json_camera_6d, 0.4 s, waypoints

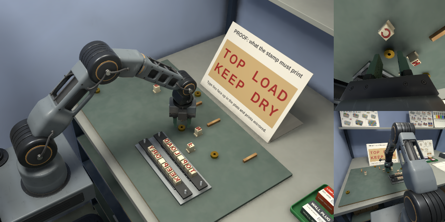R 57 41 1438, 0 72 69, 100 3 -3, 38. Base. Camera 1070, 0 -73 -69
{"arm": {"position": [0.057, 0.041, 1.438], "rotation": [0.039, -0.693, 0.719, 0.999, 0.027, -0.028], "gripper": 0.038}, "base": [0.000, 0.000, 0.000]}

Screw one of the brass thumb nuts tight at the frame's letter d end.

{"arm": {"position": [0.057, 0.059, 1.455], "rotation": [0.037, -0.693, 0.720, 0.999, 0.025, -0.027], "gripper": 0.038}, "base": [0.000, 0.000, 0.000]}
